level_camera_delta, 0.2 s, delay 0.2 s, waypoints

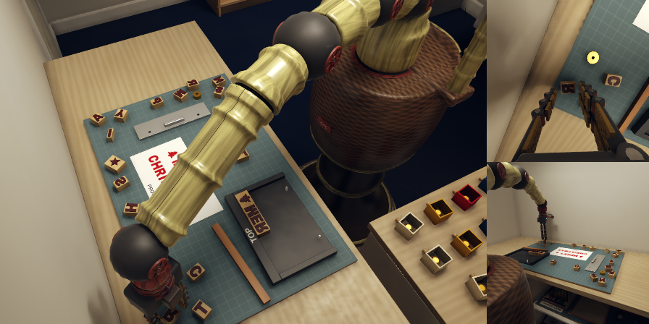R -148 821 243, 0 100 0, 56 0 83, 44. Base. Camera 887, 0 80 60, 100 0 0

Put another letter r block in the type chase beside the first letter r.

R499509500500502500500 B500500500
